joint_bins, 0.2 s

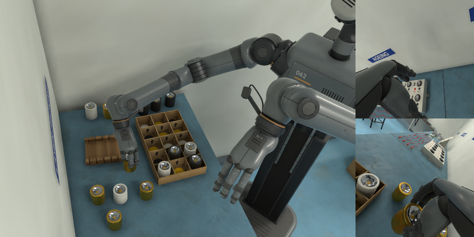R joints 14 51 -2 75 84 -78 -70, 535 -455 130, 1 -1 -100, 49 87 0, 45, tips 16 15 124, 26 77 125, 6 77 125, -13 40 60. L joints 101 42 -64 74 -107 87 -127, 620 -20 535, 0 0 -100, -100 0 0, 96, tips 17 13 122, 29 -106 123, 6 -107 125, -18 -107 121. Torso joints 785. Base. Camera 1102 118 1186, -58 -39 -71, -63 77 9

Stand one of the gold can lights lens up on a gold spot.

102 138 145 160 135 124 140 82 128 128 128 128 128 128 128 128 128 128 128 127 128 128 128 128 128 128 128 255 128 128 128 128 128 128 128 128 128 128 128 128 128 128 128 128
